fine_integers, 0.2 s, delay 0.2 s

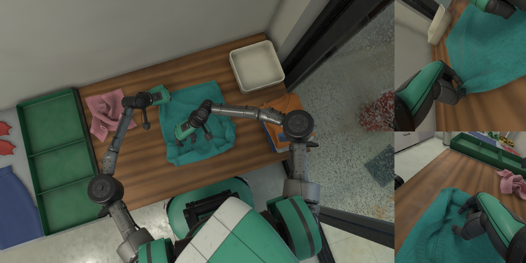R 427 19 22, -35 -1 -94, 3 100 -2, 18, tips 15 24 124, 15 70 125, 6 44 74, -10 40 66, -21 39 59. L 649 60 14, 26 -1 -97, 0 100 -1, 0, tips 15 -38 122, 17 -55 123, 7 -44 64, -10 -41 57, -22 -41 52. Base. Camera 282 23 1164, 16 -5 -99, -31 -95 0
42701,1919,2192,-486,-27872,162,1781,1524,2410,12430,1515,6997,12515,637,4386,7389,-986,3996,6608,-2132,3880,5942,64914,5982,1396,-30,28802,-128,0,1529,-3793,12238,1660,-5475,12308,688,-4387,6390,-966,-4126,5697,-2162,-4081,5159,0,0,0

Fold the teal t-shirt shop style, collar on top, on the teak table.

42749,1913,2169,-482,-27867,160,1792,1538,2418,12431,1533,6998,12505,632,4393,7407,-992,3997,6622,-2079,3897,5920,64886,5959,1100,-24,28837,-127,0,1625,-4761,11969,1754,-4716,12082,686,-4464,6310,-1066,-4226,5597,-2129,-4085,5127,10,-15,-3
